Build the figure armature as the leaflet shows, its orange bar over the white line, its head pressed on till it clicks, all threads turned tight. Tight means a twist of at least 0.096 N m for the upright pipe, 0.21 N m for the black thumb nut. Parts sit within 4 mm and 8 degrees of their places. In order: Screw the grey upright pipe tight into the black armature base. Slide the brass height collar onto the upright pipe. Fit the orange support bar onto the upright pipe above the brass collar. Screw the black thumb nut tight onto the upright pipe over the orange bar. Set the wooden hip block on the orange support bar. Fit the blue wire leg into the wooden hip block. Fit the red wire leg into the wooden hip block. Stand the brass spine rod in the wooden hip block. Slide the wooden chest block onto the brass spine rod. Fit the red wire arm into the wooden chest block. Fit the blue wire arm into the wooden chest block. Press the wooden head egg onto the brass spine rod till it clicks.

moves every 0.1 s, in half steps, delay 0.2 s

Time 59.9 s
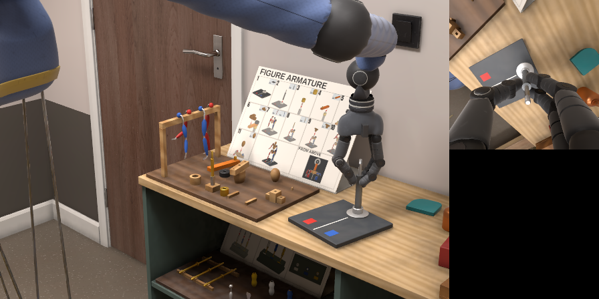C521 R580680667500600500600500507002t500486676i515512678m485510678e546565568

R496496499500468500500t500496500i500504500m500506500
R496496499500440500500t500494500i500505500m500508500
R499494499500418500500t500494501i500505501m500508501
R499494499500406500500m500507501
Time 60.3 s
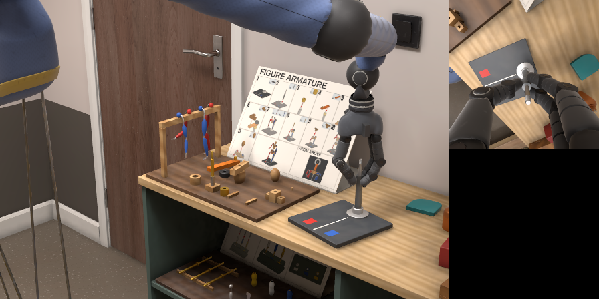C521 R580680666500600500596500529009t500483676i515516678m485513677e546564568

R499496496500400500500t500499500e507482507
R500496497500400500500i500500499m500501500
R501496499500400500500i500499500m500499500
R499498499499400499500
